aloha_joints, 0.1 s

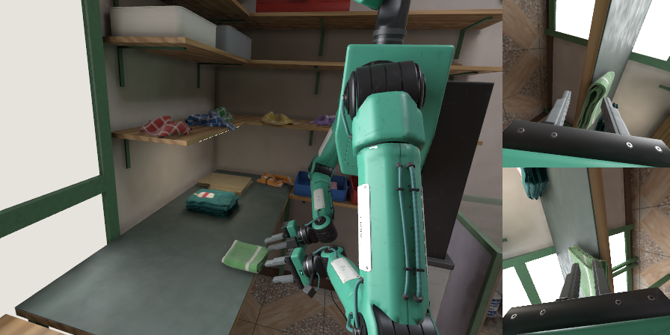R joints 20 26 -103 107 -47 -91 15, 324 -54 838, 88 1 -47, -47 -2 -88, 20. L joints -9 32 -74 107 -67 -64 10, 279 73 822, 87 -14 -47, 48 2 88, 50. Torso joints 825. Base. Camera 141 830 1387, 28 -92 -28, -95 -30 5
[-0.163, 0.553, -1.300, 1.876, -1.167, -1.116, 0.166, 0.46, 0.346, 0.459, -1.803, 1.859, -0.820, -1.591, 0.254, 0.18, 0.825, 0.000, 0.000, 0.000]

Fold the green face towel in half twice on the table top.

[-0.163, 0.554, -1.300, 1.876, -1.168, -1.117, 0.166, 0.46, 0.359, 0.455, -1.813, 1.841, -0.811, -1.585, 0.271, 0.18, 0.825, 0.000, 0.000, 0.000]
